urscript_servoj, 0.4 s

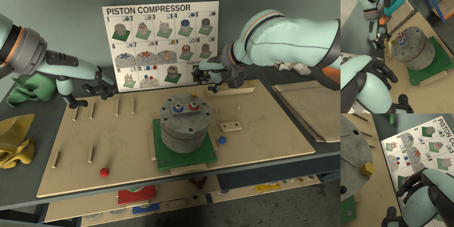R joints 106 69 -81 111 99 -60 43, 553 -109 148, 6 -5 -100, 71 70 1, 12, tips 15 22 91, 14 57 92, 6 36 62. L joints 90 84 -47 127 130 -76 27, 426 145 223, 0 0 -100, -44 90 0, 15, tips 14 -20 91, 14 -58 91, 5 -37 62. Torso joints 154. Base. Head -1 37. Camera 207 -1 459, 63 -1 -78, -2 -100 0
servoj([1.8495, 1.2037, -1.4152, 1.9426, 1.7256, -1.0450, 0.7442]) # right
rq_move(217) # right
set_thumb([0.015, 0.022, 0.091]) # right
set_index([0.014, 0.057, 0.092]) # right
set_middle([0.006, 0.036, 0.062]) # right
servoj([1.5742, 1.4692, -0.8283, 2.2221, 2.2720, -1.3304, 0.4634]) # left
rq_move(209) # left
set_thumb([0.014, -0.020, 0.091]) # left
set_index([0.014, -0.058, 0.091]) # left
set_middle([0.005, -0.037, 0.062]) # left
set_torso([0.154])
set_base([0.000, 0.000, 0.0000])
set_head([-0.0168, 0.6456])

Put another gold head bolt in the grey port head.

servoj([1.7629, 1.1754, -1.4633, 1.7570, 1.5677, -1.0141, 0.9466]) # right
rq_move(208) # left
set_base([0.000, 0.000, -0.0001])
